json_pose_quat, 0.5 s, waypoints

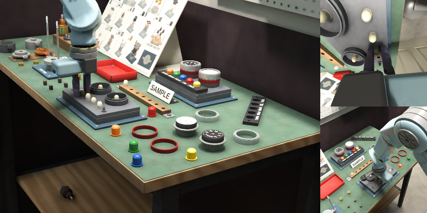R 463 12 44, 0 0 -100, -100 2 0, 16. Camera -80 -1145 496, 52 78 -36, 84 -55 3
{"arm": {"position": [0.463, 0.012, 0.044], "rotation": [0.001, -0.701, 0.713, 0.000], "gripper": 0.016}}

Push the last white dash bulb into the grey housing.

{"arm": {"position": [0.470, 0.014, 0.068], "gripper": 0.019}}
